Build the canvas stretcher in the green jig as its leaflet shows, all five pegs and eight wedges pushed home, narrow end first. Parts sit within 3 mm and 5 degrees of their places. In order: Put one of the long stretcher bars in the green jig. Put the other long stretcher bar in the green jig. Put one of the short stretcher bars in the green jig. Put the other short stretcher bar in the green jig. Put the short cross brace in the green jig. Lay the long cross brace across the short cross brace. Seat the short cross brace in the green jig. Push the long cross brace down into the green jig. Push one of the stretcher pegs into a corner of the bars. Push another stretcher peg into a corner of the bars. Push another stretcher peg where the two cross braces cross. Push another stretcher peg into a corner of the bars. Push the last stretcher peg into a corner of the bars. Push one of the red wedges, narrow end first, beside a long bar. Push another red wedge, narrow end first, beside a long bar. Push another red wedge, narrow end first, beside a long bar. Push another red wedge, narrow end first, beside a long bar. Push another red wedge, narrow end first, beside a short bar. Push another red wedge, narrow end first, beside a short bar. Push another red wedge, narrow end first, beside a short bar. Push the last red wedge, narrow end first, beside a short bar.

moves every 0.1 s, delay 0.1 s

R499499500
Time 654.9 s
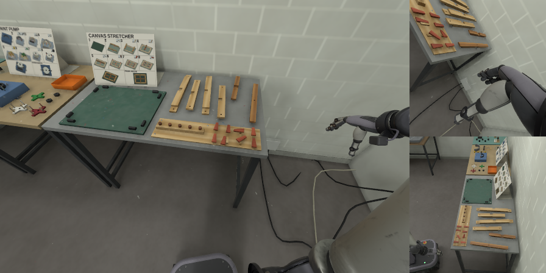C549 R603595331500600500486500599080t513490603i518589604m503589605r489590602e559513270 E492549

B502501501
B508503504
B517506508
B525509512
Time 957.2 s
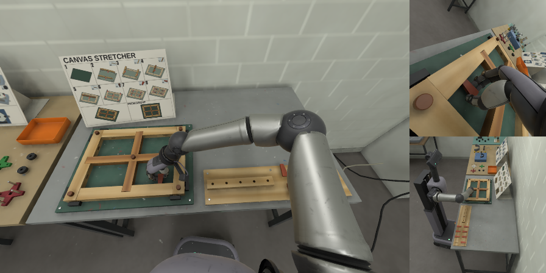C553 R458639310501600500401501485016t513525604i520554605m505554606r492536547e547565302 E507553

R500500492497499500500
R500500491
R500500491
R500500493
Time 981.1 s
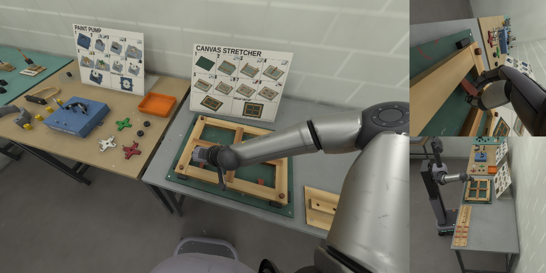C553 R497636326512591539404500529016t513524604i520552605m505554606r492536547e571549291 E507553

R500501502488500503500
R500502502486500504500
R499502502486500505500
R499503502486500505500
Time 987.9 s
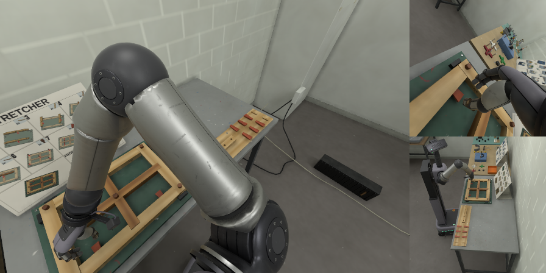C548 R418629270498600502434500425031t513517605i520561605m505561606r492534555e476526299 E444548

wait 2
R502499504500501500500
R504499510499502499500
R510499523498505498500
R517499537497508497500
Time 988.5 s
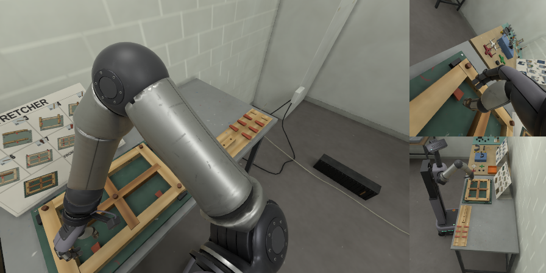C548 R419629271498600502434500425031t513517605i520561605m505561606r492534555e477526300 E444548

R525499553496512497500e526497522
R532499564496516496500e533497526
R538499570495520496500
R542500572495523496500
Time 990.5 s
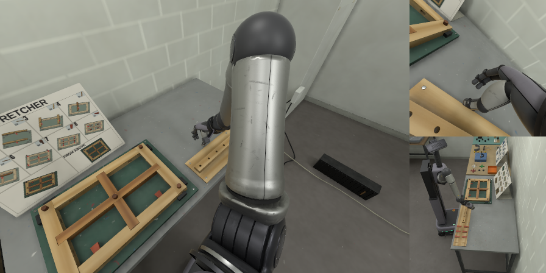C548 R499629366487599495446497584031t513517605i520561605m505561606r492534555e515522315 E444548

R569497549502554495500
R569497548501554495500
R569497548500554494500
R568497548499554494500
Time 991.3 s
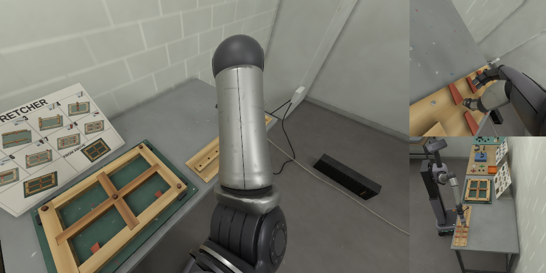C548 R540629395498600502549499587031t513517605i520561605m505561606r492534555e514532323 E444548

R520511515499517498500
R510514508
R504512503500504499500
hold
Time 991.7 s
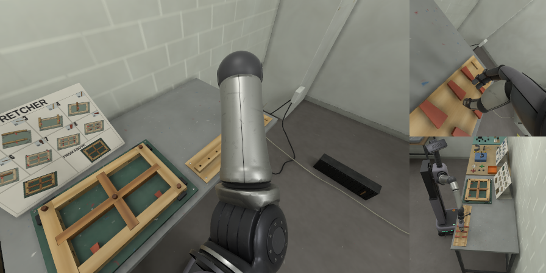C548 R549632402500600500569500572031t513517605i520561605m505561606r492534555e515541329 E444548

hold
hold
R499499499
hold
hold
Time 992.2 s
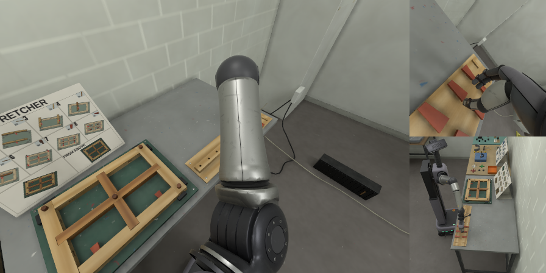C548 R549634402500600500570499572031t513517605i520561605m505561606r492534555e515542329 E444548

hold
R499499499
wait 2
R498508499
R498517499500500501500
R498523499
R499523499
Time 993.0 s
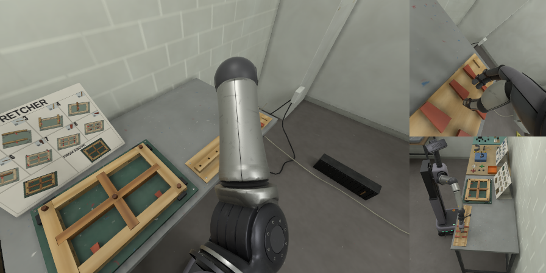C548 R549637402500600500570500572031t513517605i520561605m505561606r492534555e514545331 E444548

R500516499
R500508499
hold
hold
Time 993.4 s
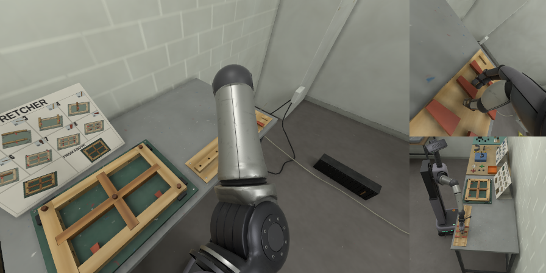C548 R549642402500600500570500572031t513517605i520561605m505561606r492534555e514548332 E444548

hold
Rt500506499i500496500m500494499
hold
Rt500506500i500496500m500495500
Rt500504500i500496500m500496500
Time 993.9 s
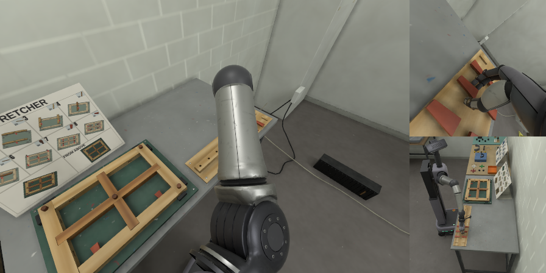C548 R549642402499600500570500572024t513521604i520558605m505557605r492534555e514548332 E444548

Rt500503500i500496500m500496500
Rt500504500i500495500m500495500
Rt500499500i500495500m500501500
Rt500501500i500499500m500499500
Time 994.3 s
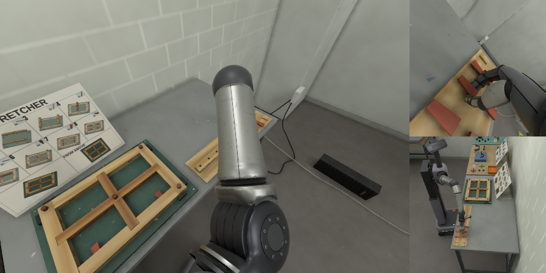C548 R549642402499600500570500572018t513523605i520554605m505554606r492534555e514548332 E444548

Rt500506498i500499499m500497498
Rt501512497i499498499m500495498r500500497
Rt501511497
Ri499496499
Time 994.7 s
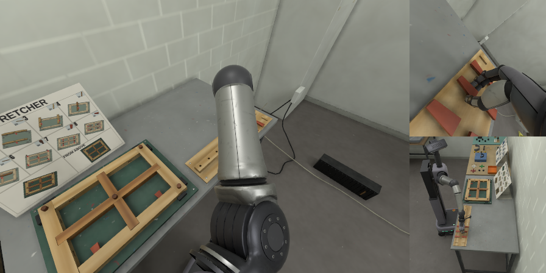C548 R549642402499600500570500572016t513524604i520553605m506554605r492534554e514548332 E444548

Rt500508498r500500498
R500496499r500500498
R500492499r500500498
R500483499
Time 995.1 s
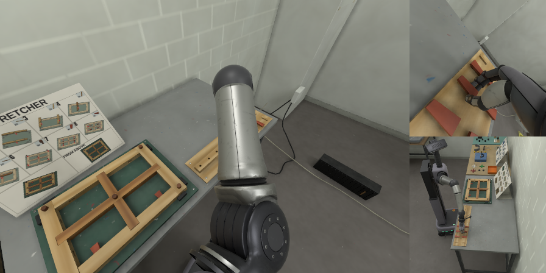C548 R549642402499600500570500572016t513525604i520553605m506554605r492534551e514548332 E444548

R499473499r500500498
R500467499
R499467499
R500473499r500501498
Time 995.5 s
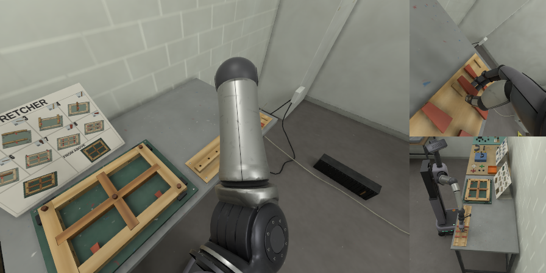C548 R549633402499600500570500572016t513525604i520553605m506554605r492534549e515541329 E444548

hold
hold
hold
Rr500501500
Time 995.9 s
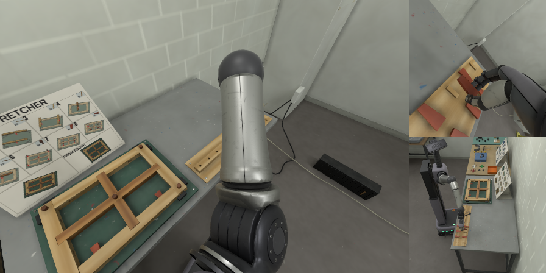C548 R549629402499600500570500572016t513525604i520553605m506554605r492535547e516539328 E444548

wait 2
R495499496499500499500
R488499493
R473499485498499498500
R459499477498499498500
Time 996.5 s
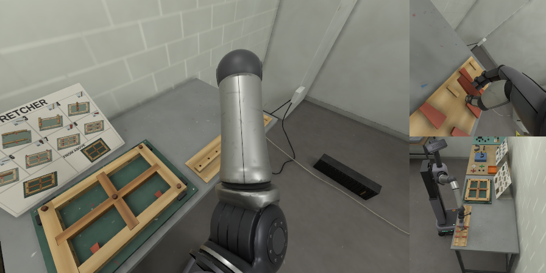C548 R547629401500600499570500572016t513525604i520553605m506554605r492536547e512538327 E444548

R443498469497499497500
R433499463496499496500e444488478
R426499460495498496500e443490473
R424500458495498496500e445492469
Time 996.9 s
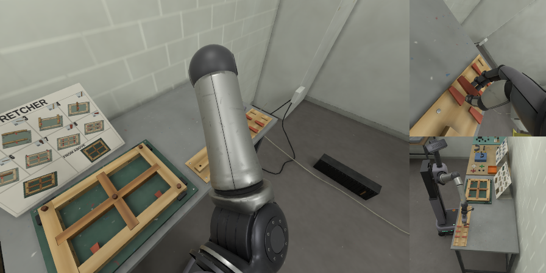C548 R529629392503600496569500573016t513525604i520553605m506554605r492536547e495534320 E444548

R424500458494498495500e448494467
R424500457494499495500e453496465
R423500457495499495500e458498464
R423500457495499496500e462500464
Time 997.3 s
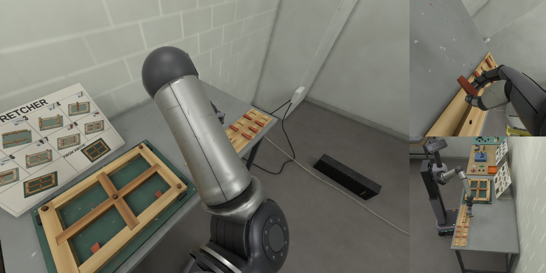C548 R505629379509599491567501574016t513525604i520553605m506554605r492536547e479532309 E444548

R424500457495498496500e467501466
R424500457495498496500
R423500457495498496500
R423500457495499496500
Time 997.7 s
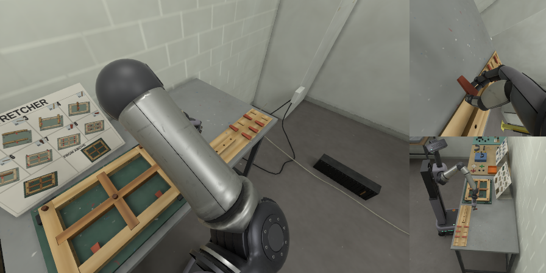C548 R484629367513598487566501575016t513525604i520553605m506554605r492536547e471533301 E444548

R423499457495499495500
R423500457495499495500
R423500457495498495500e480519483
R424500457495498496500e485520493
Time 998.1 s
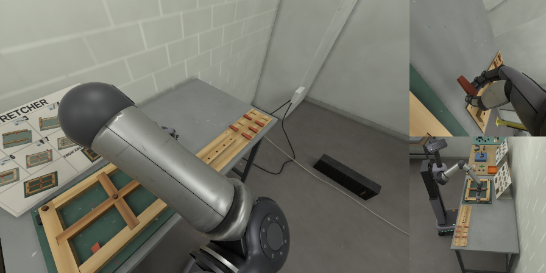C548 R460629354519597482565501576016t513525604i520553605m506554605r492536547e462536292 E444548

R429500460495498496500e486523498
R438501465496499497500e488524502
R453510473497499498500e489526506
R468518481498500499500
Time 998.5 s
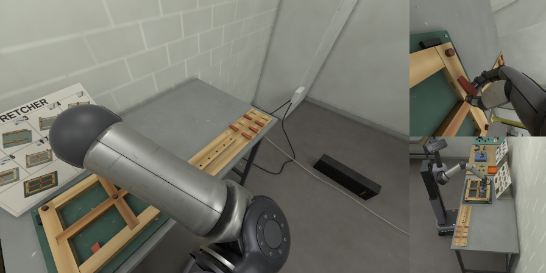C548 R437629341524595478564502577016t513525604i520553605m506554605r492536547e458543290 E444548

R483523489
R492523495499500500500
R497516497
hold
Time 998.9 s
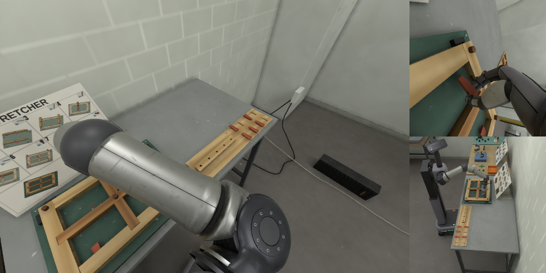C548 R429636337525594476564503577016t513525604i520553605m506554605r492536547e455552292 E444548

R501503499
hold
hold
hold
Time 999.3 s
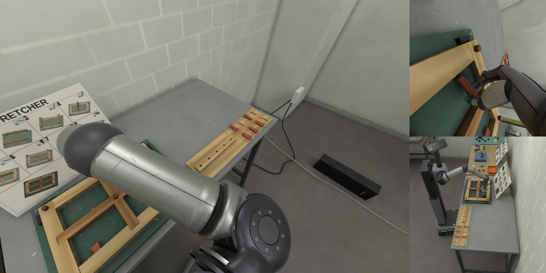C548 R429638337525594476564503577016t513525604i520553605m506554605r492536547e454553292 E444548

R500499499
hold
R499500500
R497501502500501499500
R496501504
R495500505
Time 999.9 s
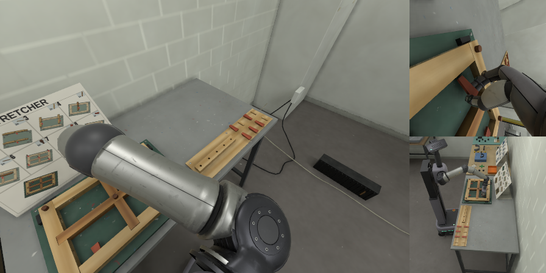C548 R428638337526594476564503577016t513525604i520553605m506554605r492536547e454555293 E444548

R496499504
R497498503
R497496502
R498496501
